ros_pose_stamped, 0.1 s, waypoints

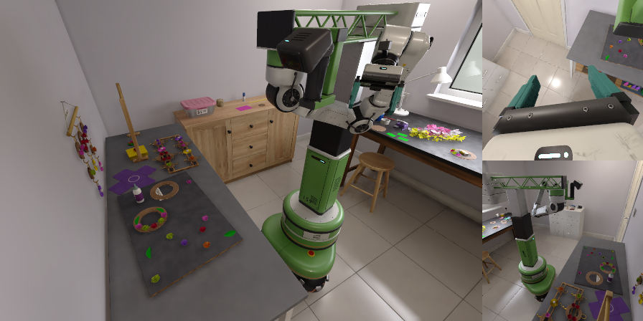R 273 283 510, 66 26 -70, 40 -92 3, 94. Base. Camera 945 530 727, -51 -66 -55, -78 62 -2
pose: {position: {x: 0.2728, y: 0.2826, z: 0.5100}, orientation: {x: -0.902, y: -0.192, z: -0.381, w: 0.065}}
gripper: {position: 0.0940}
base: {forward: 0.0000, left: 0.0000, turn_left: 0.000}

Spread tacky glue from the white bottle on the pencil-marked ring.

pose: {position: {x: 0.2937, y: 0.3032, z: 0.5021}, orientation: {x: -0.914, y: -0.120, z: -0.379, w: 0.086}}
base: {forward: 0.0006, left: 0.0003, turn_left: 0.000}
